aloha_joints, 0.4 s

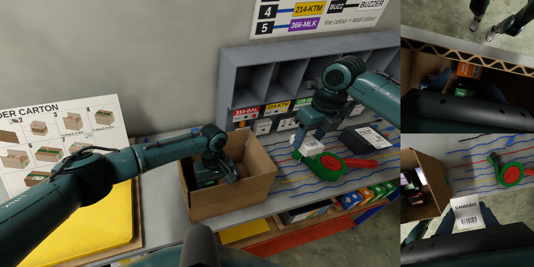R joints 62 50 -58 91 72 -100 18, 498 -302 250, 0 -1 -100, 29 -96 1, 54. L joints 59 1 -82 61 70 -84 -106, 440 -45 83, -18 -5 -98, -27 96 -1, 74. Torso joints 486. Base. Head 0 44. Camera 112 0 657, 72 0 -70, 0 -100 0
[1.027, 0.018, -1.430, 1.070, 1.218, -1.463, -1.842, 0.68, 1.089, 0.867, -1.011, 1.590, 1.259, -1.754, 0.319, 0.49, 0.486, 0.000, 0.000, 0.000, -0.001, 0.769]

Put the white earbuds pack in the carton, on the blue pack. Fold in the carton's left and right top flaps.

[1.176, 0.034, -1.404, 1.271, 1.159, -1.593, -1.673, 0.68, 1.092, 0.852, -1.013, 1.593, 1.255, -1.758, 0.335, 0.40, 0.486, 0.000, 0.000, 0.000, 0.000, 0.769]
